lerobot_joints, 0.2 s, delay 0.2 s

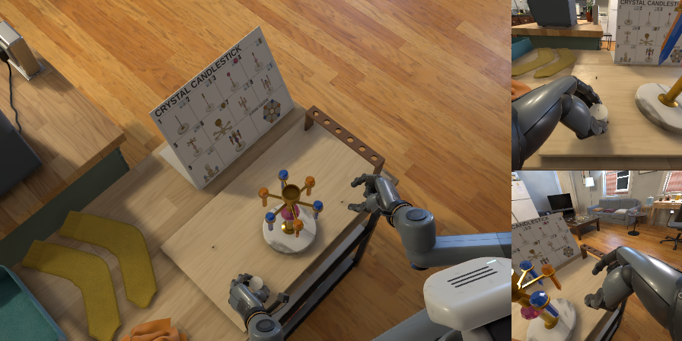R joints -3 62 -50 130 -22 -61 141, 468 -184 1017, 48 45 -75, 69 -72 1, 26, tips 17 17 124, 26 76 125, 6 44 75, -13 40 67. L joints 7 52 -71 103 -38 -47 154, 436 128 855, 33 -51 -80, -83 -55 1, 31, tips 17 -23 124, 26 -69 125, 6 -70 125, -13 -40 64. Torso joints 820. Camera 67 270 2229, 43 -20 -88, -48 -88 -4
{"right_j1.pos": -2.8, "right_j2.pos": 62.0, "right_j3.pos": -49.5, "right_j4.pos": 130.0, "right_j5.pos": -21.9, "right_j6.pos": -61.5, "right_j7.pos": 141.2, "right_grip.pos": 28, "right_thumb_x.pos": 17.2, "right_thumb_y.pos": 16.9, "right_thumb_z.pos": 123.7, "right_index_x.pos": 26.2, "right_index_y.pos": 75.9, "right_index_z.pos": 125.4, "right_middle_x.pos": 5.6, "right_middle_y.pos": 43.8, "right_middle_z.pos": 74.7, "right_ring_x.pos": -13.1, "right_ring_y.pos": 40.2, "right_ring_z.pos": 66.7, "left_j1.pos": 7.4, "left_j2.pos": 52.2, "left_j3.pos": -71.4, "left_j4.pos": 102.5, "left_j5.pos": -38.0, "left_j6.pos": -46.9, "left_j7.pos": 154.4, "left_grip.pos": 32, "left_thumb_x.pos": 17.0, "left_thumb_y.pos": -22.5, "left_thumb_z.pos": 123.6, "left_index_x.pos": 25.6, "left_index_y.pos": -69.3, "left_index_z.pos": 124.6, "left_middle_x.pos": 5.6, "left_middle_y.pos": -69.9, "left_middle_z.pos": 124.5, "left_ring_x.pos": -13.2, "left_ring_y.pos": -40.4, "left_ring_z.pos": 63.7, "t1.pos": 819.9}

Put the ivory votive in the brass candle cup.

{"right_j1.pos": -2.9, "right_j2.pos": 62.0, "right_j3.pos": -49.5, "right_j4.pos": 130.0, "right_j5.pos": -21.9, "right_j6.pos": -61.4, "right_j7.pos": 141.2, "right_grip.pos": 28, "right_thumb_x.pos": 17.2, "right_thumb_y.pos": 16.6, "right_thumb_z.pos": 123.7, "right_index_x.pos": 26.7, "right_index_y.pos": 75.9, "right_index_z.pos": 125.4, "right_middle_x.pos": 5.6, "right_middle_y.pos": 43.8, "right_middle_z.pos": 74.8, "right_ring_x.pos": -13.3, "right_ring_y.pos": 40.2, "right_ring_z.pos": 66.3, "left_j1.pos": 7.4, "left_j2.pos": 54.9, "left_j3.pos": -70.3, "left_j4.pos": 109.3, "left_j5.pos": -34.1, "left_j6.pos": -49.8, "left_j7.pos": 150.2, "left_grip.pos": 17, "left_thumb_x.pos": 18.1, "left_thumb_y.pos": -39.0, "left_thumb_z.pos": 119.8, "left_index_x.pos": 24.5, "left_index_y.pos": -60.2, "left_index_z.pos": 122.9, "left_middle_x.pos": 5.6, "left_middle_y.pos": -60.8, "left_middle_z.pos": 121.7, "left_ring_x.pos": -13.2, "left_ring_y.pos": -40.5, "left_ring_z.pos": 59.7, "t1.pos": 819.9}
